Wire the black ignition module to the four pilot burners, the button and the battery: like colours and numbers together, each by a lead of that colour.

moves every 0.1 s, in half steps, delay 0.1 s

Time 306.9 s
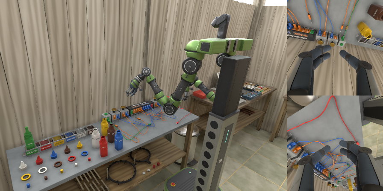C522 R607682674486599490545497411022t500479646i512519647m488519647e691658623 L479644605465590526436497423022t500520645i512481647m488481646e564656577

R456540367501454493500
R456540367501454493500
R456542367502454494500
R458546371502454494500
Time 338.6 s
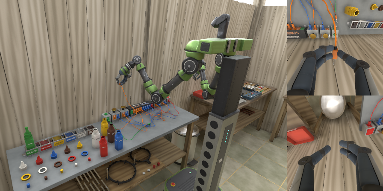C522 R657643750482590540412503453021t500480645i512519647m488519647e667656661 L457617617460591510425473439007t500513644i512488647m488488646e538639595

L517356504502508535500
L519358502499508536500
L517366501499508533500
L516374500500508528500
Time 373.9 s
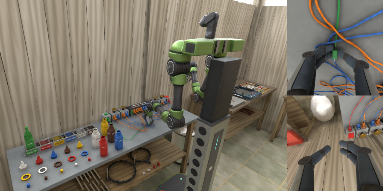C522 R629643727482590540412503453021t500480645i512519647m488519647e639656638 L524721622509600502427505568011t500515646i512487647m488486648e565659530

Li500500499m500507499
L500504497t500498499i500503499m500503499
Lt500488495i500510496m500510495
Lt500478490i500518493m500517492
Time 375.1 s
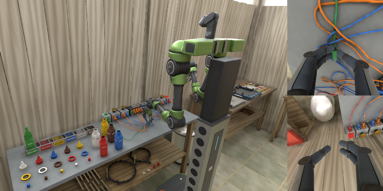C522 R629643727482590540412503453021t500480645i512519647m488519647e639656638 L522714620509600502426505568005t500512644i512490647m488488647e566659528

L495480493
hold
hold
hold
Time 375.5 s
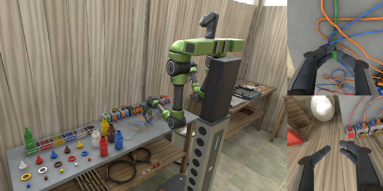C522 R629643727482590540412503453021t500480645i512519647m488519647e639656638 L521712619509600502426505568005t500512644i512490647m488488647e566659528

hold
L488484508
L474472523498496499500
L456464542497478495500
L443468554493458489500
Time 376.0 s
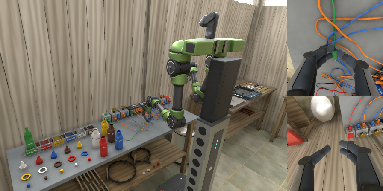C522 R629643727482590540412503453021t500480645i512519647m488519647e639656638 L518709622509600502425506566005t500512644i512490647m488488647e564660534

L439478559491438485500
L439490556491426482500
L442496553491420480500
L443498549494418479500
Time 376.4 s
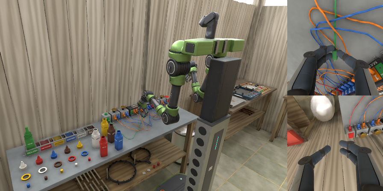C522 R629643727482590540412503453021t500480645i512519647m488519647e639656638 L508706632518598502408516534005t500512644i512490647m488488647e554659552

L443498549498418477500
L443500549500416477500
L444500550503418477500
L445502548505420478500
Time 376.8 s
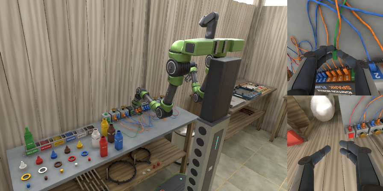C522 R629643727482590540412503453021t500480645i512519647m488519647e639656638 L498706641529595513406530486005t500512644i512490647m488488647e544655566

L451516545505434484500
L457532540506452489500
L469542529504472495500
L481538521
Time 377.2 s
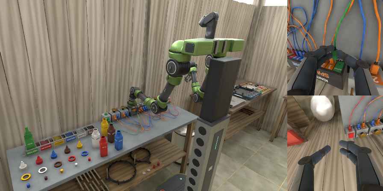C522 R629643727482590540412503453021t500480645i512519647m488519647e639656638 L490709650531591527421540454005t500512644i512490647m488488647e537651573

L491524511
hold
hold
hold
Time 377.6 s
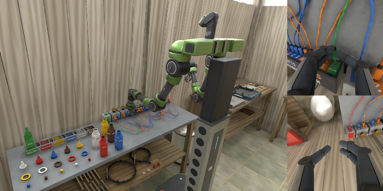C522 R629643727482590540412503453021t500480645i512519647m488519647e639656638 L488714652530591528423540451005t500512644i512490647m488488647e536650575

L496500505
L490500510
L486500514
L485498516
L486498517
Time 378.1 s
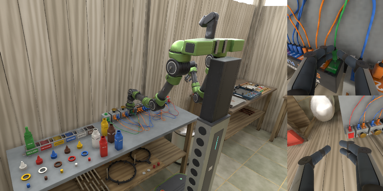C522 R629643727482590540412503453021t500480645i512519647m488519647e639656638 L486714654530591528422540451005t500512644i512490647m488488647e534649577

L482498519
L480498522
L480498522
L480498522
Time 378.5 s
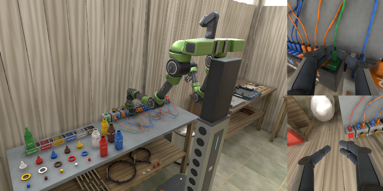C522 R629643726482590540412503453021t500480645i512519647m488519647e639656638 L485714656531591527423541451005t500511644i512489647m488488647e531647580

L483498517
L495500503
L502500494
L503500493
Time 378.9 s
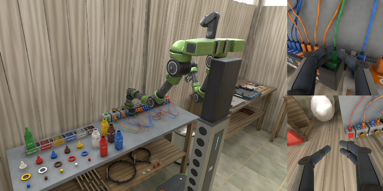C522 R629643726482590540412503453021t500480645i512519647m488519647e639656638 L484714656530591528422541452005t500511644i512490647m488488647e532647580

hold
hold
hold
L503500497i500521489
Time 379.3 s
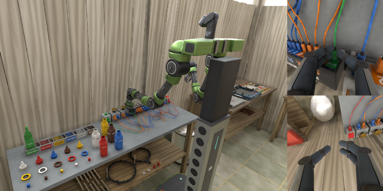C522 R629643727482590540412503453021t500480645i512519647m488519647e639656638 L484714656530591528422540452005t500511644i512490647m488488647e532648579

Lt500484492i500515493m500516493
Lt500498499i500502498m500503498
Lt500508502i500492500m500494500
Lt500509502i500491500m500493500
Lt500509502i500491500m500493500
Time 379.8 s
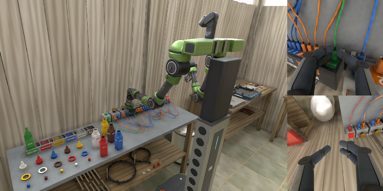C522 R629643727482590540412503453021t500480645i512519647m488519647e639656638 L485714656530591528422540451012t500515645i512486646m488485647e533648579

Lt500504501i500496500
Lt500501500i500499500m500495500
L500496497
L499480489m500495501
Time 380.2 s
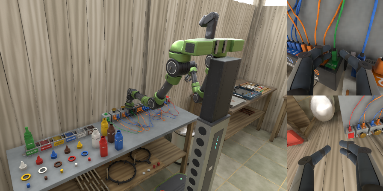C522 R629643727482590540412503453021t500480645i512519647m488519647e639656638 L484714656530591528422540451022t500520646i512480646m488481646e533648579

L496460476
L494436459500498503500m500500501
L491420441502494507500m500502500
L481412425503490513500m500503500
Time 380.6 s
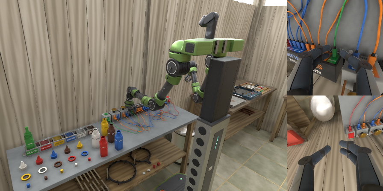C522 R629643727482590540412503453021t500480645i512519647m488519647e639656638 L483705650528592529422539451024t500521646i512481646m488479647e535650574

L468412412502486517500
L459414405501484521500
L456416402500482523500
L456416402500482523500
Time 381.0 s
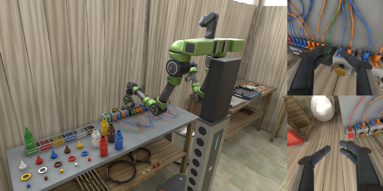C522 R629643727482590540412503453021t500480645i512519647m488519647e639656638 L477689635514594532423531444023t500521646i512481646m488481647e539655565

L456416402500482523500
L456416402500484523500
L456416402498484522500
L456416402498486522500
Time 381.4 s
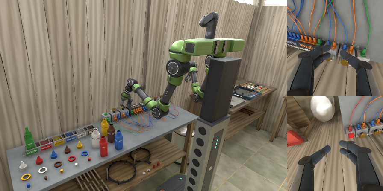C522 R629643727482590540412503453021t500480645i512519647m488519647e639656638 L468675618498594533426520436023t500521646i512481646m488481647e541656559

L456416405497486523500
L456416405497486523500
L456416405497486523500
L454416404497486523500
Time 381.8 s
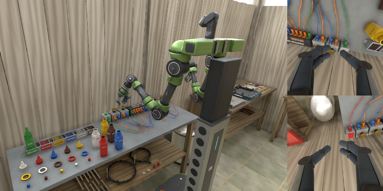C522 R629643727482590540412503453021t500480645i512519647m488519647e639656638 L460660601482593531430509430023t500521646i512481646m488481647e539657556

L457418406497486523500
L463426416496488520500
L469438431496490517500
L478456451497494513500
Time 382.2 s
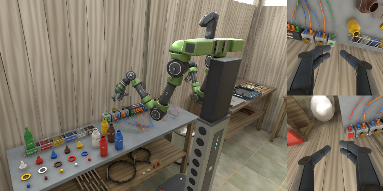C522 R629643727482590540412503453021t500480645i512519647m488519647e639656638 L452647586468591527434500425023t500521646i512481646m488481647e536656555

L487474469498496509500
L494486482
hold
hold
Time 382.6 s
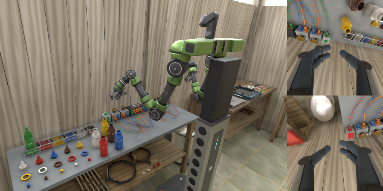C522 R629643727482590540412503453021t500480645i512519647m488519647e639656638 L450643582464590526436497424023t500521646i512481646m488481647e535656554

hold
hold
hold
L503500500
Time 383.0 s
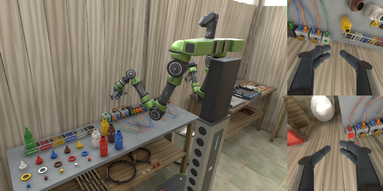C522 R629643727482590540412503453021t500480645i512519647m488519647e639656638 L450643582464590526436497423023t500521646i512481646m488481647e535656554

hold
hold
hold
hold
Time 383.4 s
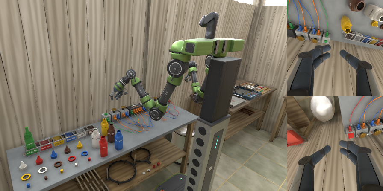C522 R629643727482590540412503453021t500480645i512519647m488519647e639656638 L450643582464590526436497423023t500521646i512481646m488481647e535656554

done
